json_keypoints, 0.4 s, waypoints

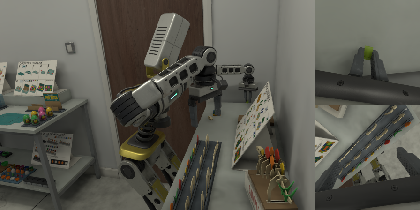R 340 -259 298, 0 0 -100, -41 -91 0, 110. L 369 602 54, 1 0 -100, -97 23 -1, 15. Base. Camera 567 -1038 651, -44 83 -34, 90 43 -10
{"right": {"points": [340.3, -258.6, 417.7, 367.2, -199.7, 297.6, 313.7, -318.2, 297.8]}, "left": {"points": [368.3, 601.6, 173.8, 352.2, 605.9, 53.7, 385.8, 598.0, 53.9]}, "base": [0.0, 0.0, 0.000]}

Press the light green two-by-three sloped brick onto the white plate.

{"left": {"points": [334.0, 581.0, 190.8, 327.0, 588.8, 70.8, 340.7, 574.2, 70.7]}, "base": [-0.6, 0.0, 0.000]}
